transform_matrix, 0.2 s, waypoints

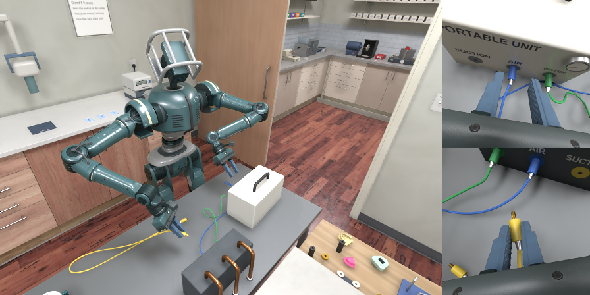R 477 -341 106, 51 30 -81, 53 -85 2, 14. L 403 58 143, 70 5 -71, 7 -100 0, 34. Base. Camera 1022 -708 899, -58 62 -53, 72 69 2
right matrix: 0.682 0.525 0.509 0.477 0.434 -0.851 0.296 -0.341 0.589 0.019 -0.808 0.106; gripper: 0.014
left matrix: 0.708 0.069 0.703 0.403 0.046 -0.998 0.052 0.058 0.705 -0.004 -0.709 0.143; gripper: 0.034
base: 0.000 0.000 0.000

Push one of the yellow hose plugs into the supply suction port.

right matrix: 0.751 0.312 0.582 0.519 0.256 -0.950 0.178 -0.368 0.608 0.015 -0.794 0.091; gripper: 0.000
left matrix: 0.708 0.069 0.703 0.404 0.046 -0.998 0.052 0.058 0.705 -0.004 -0.709 0.143
